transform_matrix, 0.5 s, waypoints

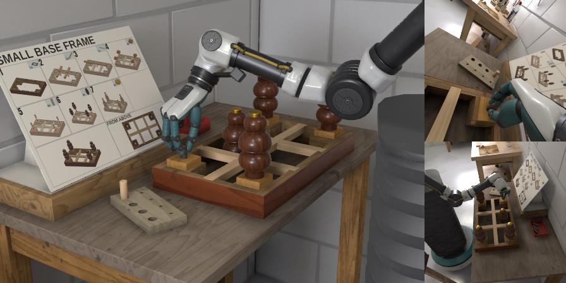R 559 -279 90, 0 0 -100, 64 76 0, 7, tips 15 35 124, 24 57 125, 6 57 125, -10 43 56, -22 42 51. Base. Camera 179 951 566, 23 -91 -34, -97 -24 -1
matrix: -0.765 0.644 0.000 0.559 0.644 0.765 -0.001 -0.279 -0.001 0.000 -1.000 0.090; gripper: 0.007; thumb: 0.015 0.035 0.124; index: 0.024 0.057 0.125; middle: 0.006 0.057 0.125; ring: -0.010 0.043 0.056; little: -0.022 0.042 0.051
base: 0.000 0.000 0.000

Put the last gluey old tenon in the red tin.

matrix: -0.473 0.881 0.004 0.558 0.881 0.473 -0.001 -0.279 -0.003 0.003 -1.000 0.092; gripper: 0.000; thumb: 0.016 0.049 0.119; index: 0.022 0.048 0.122; middle: 0.006 0.051 0.122; little: -0.021 0.042 0.051
